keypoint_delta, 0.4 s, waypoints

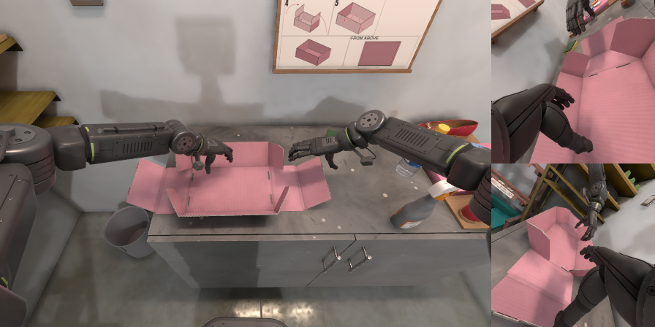R 205 552 433, -14 99 2, -98 -15 14, 81, tips 13 -31 89, 18 110 90, 3 110 91, -11 111 87, -26 105 69. L -85 575 452, 0 100 0, -80 0 -61, 70, tips 12 2 104, 18 -81 105, 4 -80 105, -11 -82 102, -24 -82 89. Base. Head 2 51. Camera 1467, 0 78 62, 100 0 0

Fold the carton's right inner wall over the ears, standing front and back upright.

R542504473497500488507500527t500500500i500500500m500500500r500500500l500499501 L516483566543505488462496538t500499500m500501500r500500500l500500500 B500500500 E500500
